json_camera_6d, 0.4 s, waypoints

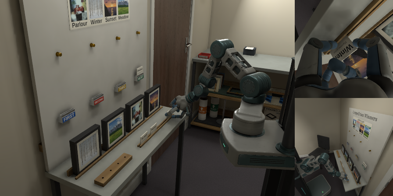R 149 87 1771, -65 49 58, -59 -81 1, 0, tips 0 -37 158, 45 0 159, 0 -24 98, -45 0 159. Camera 809, 1 -92 -38
{"arm": {"position": [0.149, 0.087, 1.771], "rotation": [-0.474, 0.335, -0.815, -0.593, -0.805, 0.013], "gripper": 0.000, "thumb": [0.000, -0.037, 0.158], "index": [0.045, 0.000, 0.159], "middle": [0.000, -0.024, 0.098], "ring": [-0.045, 0.000, 0.159]}}

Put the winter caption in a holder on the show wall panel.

{"arm": {"position": [0.145, 0.019, 1.740], "rotation": [-0.473, 0.335, -0.814, -0.593, -0.805, 0.013], "gripper": 0.000, "thumb": [0.000, -0.037, 0.157], "index": [0.031, 0.000, 0.156], "middle": [0.000, -0.024, 0.099], "ring": [-0.032, 0.000, 0.156]}}
